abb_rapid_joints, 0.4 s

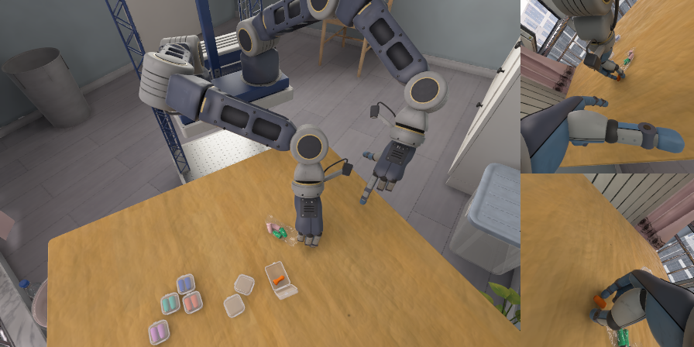R joints 23 70 66 77 81 -68 -92, 860 -79 14, -6 4 -100, 86 -51 -7, 13, tips 13 21 104, 13 57 105, 5 36 62, -8 34 55. L joints 12 55 14 61 29 54 -83, 855 99 70, 0 0 -100, -47 88 0, 74, tips 68 23 79, 24 -93 102, 4 -33 54, -9 -32 50. Torso joints 391. Camera 1100 -288 583, -61 26 -75, 46 89 -7
T_ROB_R: MoveAbsJ [23.1,70.3,66.0,76.5,81.0,-68.0,-91.9], vmax, fine, tool0;
T_ROB_R: g_MoveTo 12.6;
T_ROB_R: Set_thumb [12.6,21.4,104.5];
T_ROB_R: Set_index [12.9,56.6,105.2];
T_ROB_R: Set_middle [5.3,36.5,62.2];
T_ROB_R: Set_ring [-8.3,33.9,55.2];
T_ROB_L: MoveAbsJ [12.3,54.7,13.6,61.1,28.7,53.6,-82.8], vmax, fine, tool0;
T_ROB_L: g_MoveTo 73.6;
T_ROB_L: Set_thumb [68.1,23.2,78.9];
T_ROB_L: Set_index [24.4,-92.7,102.0];
T_ROB_L: Set_middle [4.2,-33.4,54.1];
T_ROB_L: Set_ring [-8.7,-32.0,49.7];
Set_torso [390.9];

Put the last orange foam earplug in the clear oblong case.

T_ROB_R: g_MoveTo 3.5;
T_ROB_R: Set_thumb [12.7,28.0,104.5];
T_ROB_R: Set_index [12.8,50.4,105.4];
T_ROB_R: Set_middle [5.3,36.4,62.2];
T_ROB_R: Set_ring [-8.3,34.1,54.7];
T_ROB_L: g_MoveTo 73.4;
T_ROB_L: Set_thumb [68.2,23.0,79.1];
T_ROB_L: Set_index [23.7,-92.1,102.1];
T_ROB_L: Set_middle [4.3,-34.2,54.7];
T_ROB_L: Set_ring [-8.7,-32.0,49.6];
